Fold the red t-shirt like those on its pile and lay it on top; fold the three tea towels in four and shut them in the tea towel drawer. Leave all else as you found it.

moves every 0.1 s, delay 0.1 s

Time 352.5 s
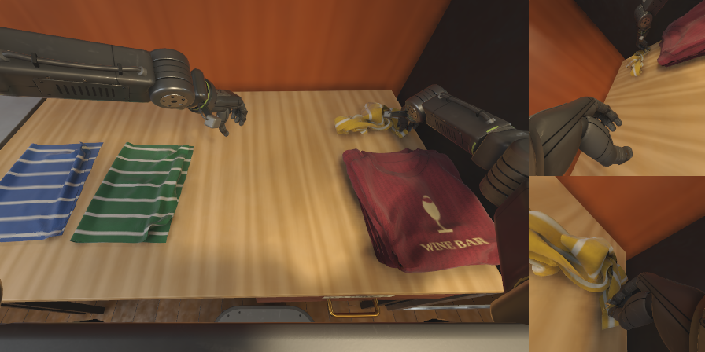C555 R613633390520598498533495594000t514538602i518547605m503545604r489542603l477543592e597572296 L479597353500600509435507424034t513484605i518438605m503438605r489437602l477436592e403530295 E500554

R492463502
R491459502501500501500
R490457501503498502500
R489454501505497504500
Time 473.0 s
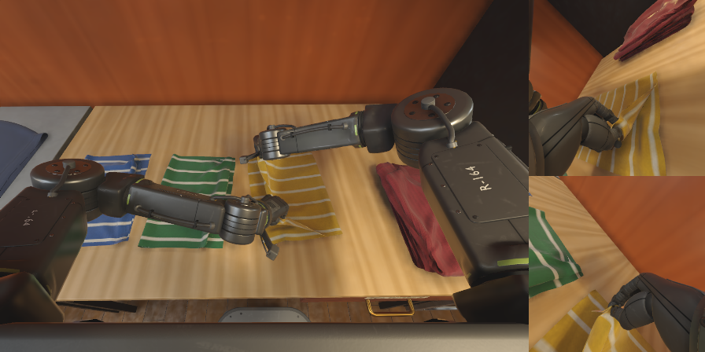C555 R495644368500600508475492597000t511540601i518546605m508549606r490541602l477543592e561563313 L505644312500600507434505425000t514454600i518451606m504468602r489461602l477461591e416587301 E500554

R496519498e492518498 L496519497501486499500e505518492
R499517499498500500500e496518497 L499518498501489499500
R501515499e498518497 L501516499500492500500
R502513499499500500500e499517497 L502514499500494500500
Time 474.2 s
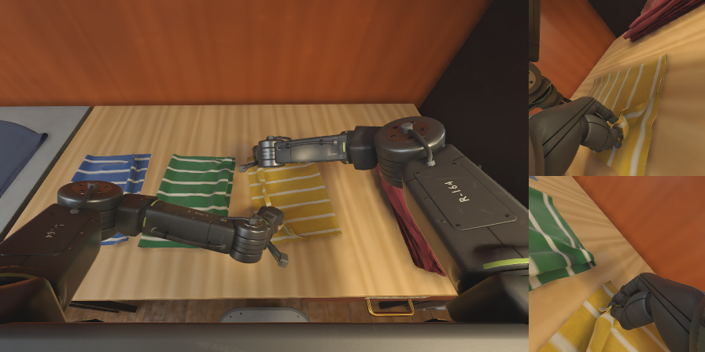C555 R494654368500600503475497597000t511540601i518546605m508549606r490541602l477543592e558575311 L505654311499600507452506413000t514454600i518451606m504468602r489461602l477461591e419597296 E500554

hold
L500500499501499499500
hold
hold
L500500499500500500500
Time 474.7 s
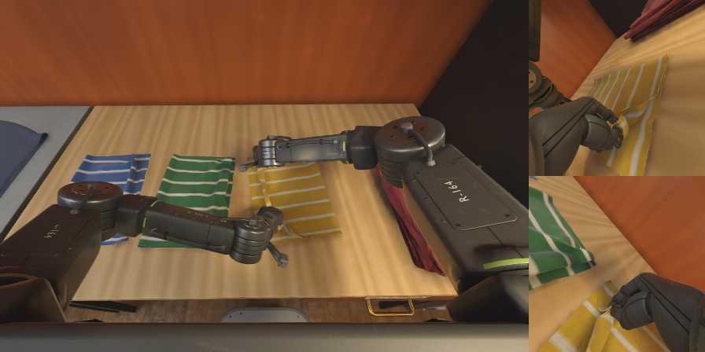C555 R494655368500600503475497597000t511540601i518546605m508549606r490541602l477543592e558574311 L505654311500600508452507412000t514454600i518451606m504468602r489461602l477461591e419597296 E500554

hold
hold
R501500499 L501499499
R502500499
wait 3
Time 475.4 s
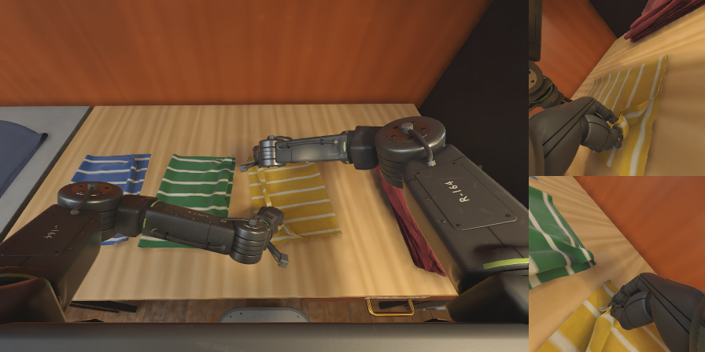C555 R495655368500600503475497597000t511540601i518546605m508549606r490541602l477543592e559575311 L505654311500600508452507412000t514454600i518451606m504468602r489461602l477461591e419597296 E500554

hold
Rt507528481i498480490l500501500 Lt504476482i498525487m500503497r500499500l500499500
Rt504514493i499489495m496491495r499504501l500504500 Lt502491494i499515493m500495501r500495500l498495501
Rt502496501i499500499m496498497r500508501l500506500 Lt499510503i499504498m499488503r500493500l499490501
Rt502489503i499504500m497501498r500508500l500508500 Lt498517505i499500499m499487503r500491500l500490500
Rt503487504m498500499r500506500l501505500 Lt498520505m499483504r500492500l501492500
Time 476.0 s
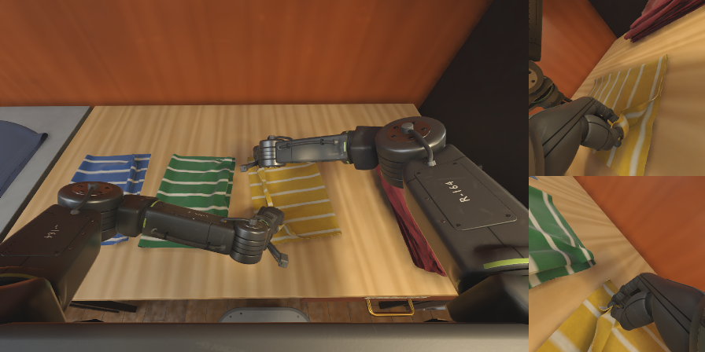C555 R495655368500600503475497597000t510540601i519547605m505550606r489545602l477546592e559575311 L505654311500600508452507412000t515455599i520450606m504466601r489458602l476456592e420597296 E500554

Rt502489503i499503501m499501500l500504500 Lt498522506i498501499m499481505
R500499499t500496501 Lt497517503i499501499m500485503
Rt499500500 Lt499503501m500498501
Rt500499500i501501500m500502501r500502500l500502500 Li500498500m500501499r500498500l500498500
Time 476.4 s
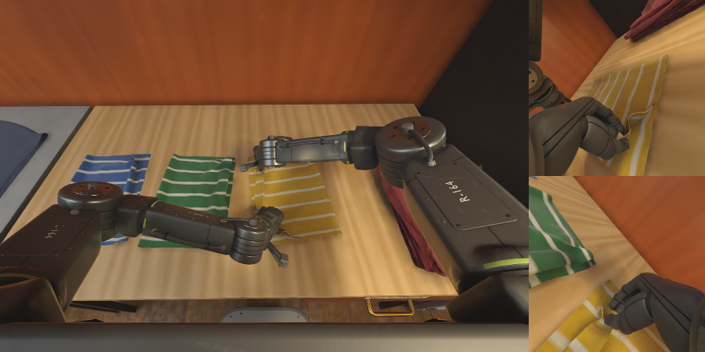C555 R495655368500600503475497597011t513527605i517551606m503550605r489550602l477552592e559575311 L505654311500600508452507412015t512476605i517450605m503446606r489450602l477448592e419597296 E500554

Rt500499500 Lt501496499m500503499r500498500
Rm500502500
hold
Rt500498500i500503500m500503500r500503500l500503500 Lt500502500i500497500m500498500r500497500l500497500
Lt500502500
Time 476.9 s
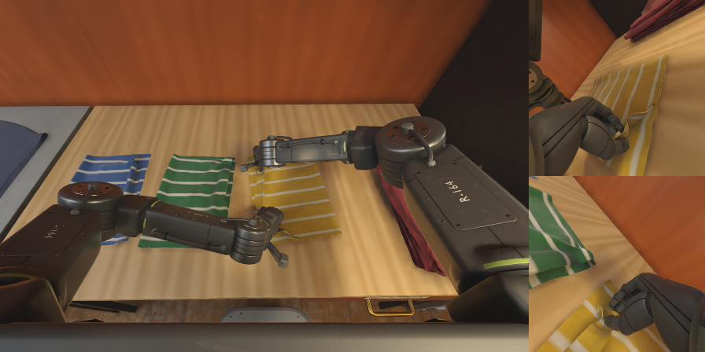C555 R495655368500600503475497597013t513526605i518552606m503552605r489552602l477554592e559575311 L505654311500600508452507412013t513474604i517448605m503447605r489448602l477446592e419597296 E500554

hold
hold
Rt500497500i500502500m500502500r500502500l500502500 Lt500502500i500498500m500498500r500498500l500498500
hold
hold
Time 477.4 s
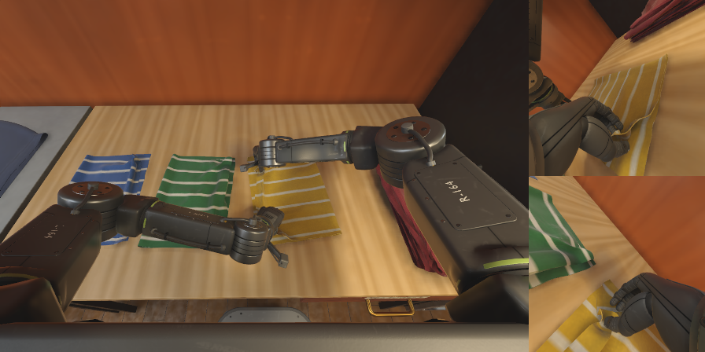C555 R495655368500600503475497597018t512524605i518555606m503555606r489555602l477557592e559575311 L505654311500600508452507412018t512476604i517445605m503445605r489445602l477443592e419597296 E500554

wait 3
Rt500498500i500502500m500502500r500502500l500502500 Lt500503500i500498500m500498500r500498500l500498500
hold
Rr500502500
hold
hold
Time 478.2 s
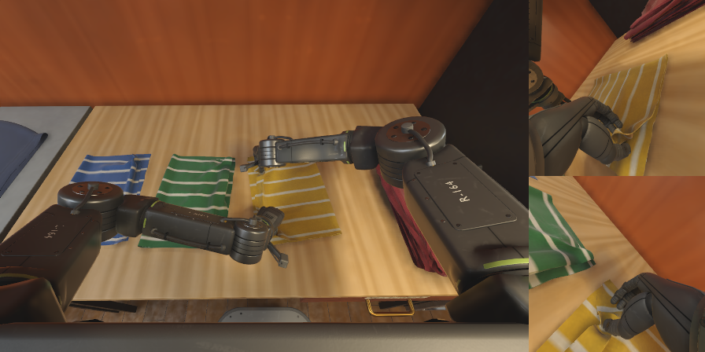C555 R495655368500600503475497597025t512521605i518558606m503558606r489559602l477560592e559575311 L505654311500600508452507412026t512480604i517442605m503442605r489441602l477440592e419597296 E500554

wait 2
R500499500 L499500498
R499499501 L499500497
R499499502 L498499495
R498499503 L497499493
R497499505 L496499492
R496499506 L495499490
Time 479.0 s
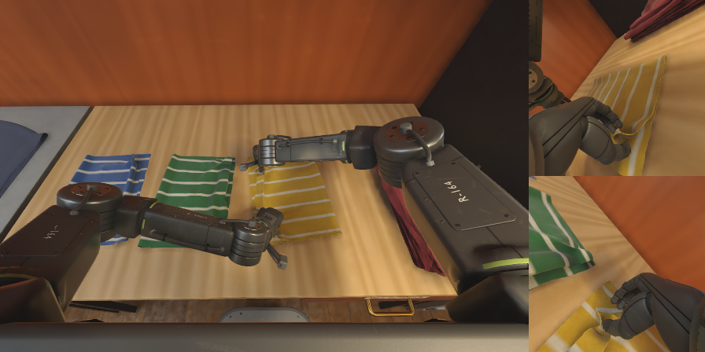C555 R494655368500600503475497597025t512521605i518558606m503558606r489559602l477560592e558575311 L504654310500600508452507412026t512480604i517442605m503442605r489441602l477440592e419598296 E500554

R496499507 L495499488
R495499508 L494499487
R495498509 L493499486
R494497510 L492498485
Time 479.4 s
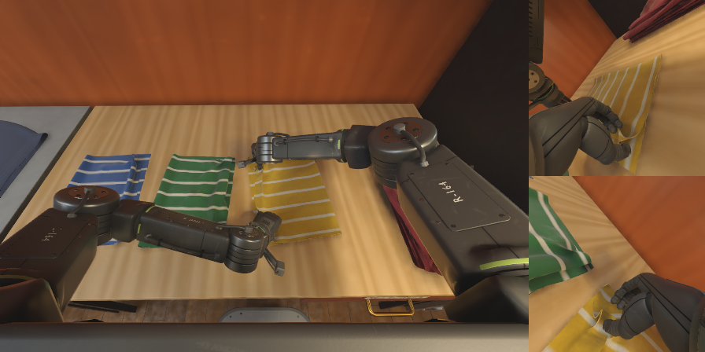C555 R493655371500600503475498597025t512521605i518558606m503558606r489559602l477560592e555575311 L503654307500600508452507412026t512480604i517442605m503442605r489441602l477440592e417598294 E500554

R494496510 L492497485
R493493510 L492494485e494497498
R494490510 L493490486e497489507
R494486508 L494486488e503474520
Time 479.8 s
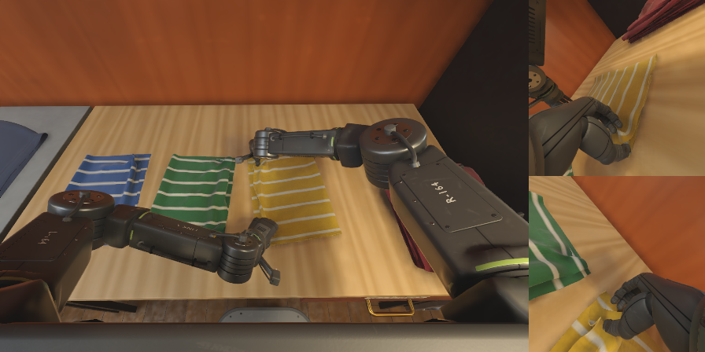C555 R491654374501600503475498597025t512520605i518558606m503558606r489559602l477560592e552575311 L500654303500600508452507412026t512480604i517442605m503442605r489441602l477440592e415599293 E500554

R497483505 L493483491e506463527
R502480502501500500500t500499500i500501500m500501500r500501500l500501500 L492481496499501501500i500499500m500499500r500499500l500499500e504460525
R508478499 L491480499497501501500e497466516
R514477495501500501500l500501500 L491478501497502501500t500501500i500499500l500498500e491472509
